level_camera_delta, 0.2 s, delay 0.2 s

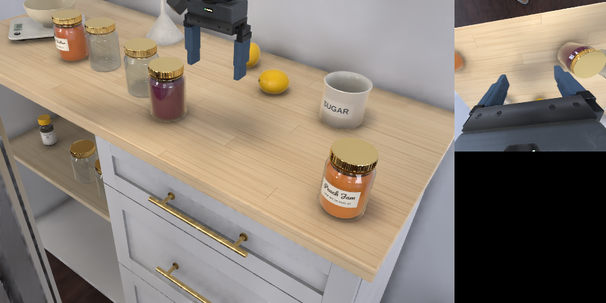R -10 355 747, 0 100 0, -83 0 56, 94. Camera 524, 2 60 80, 100 -3 0

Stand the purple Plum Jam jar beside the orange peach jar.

R427508562499493500500
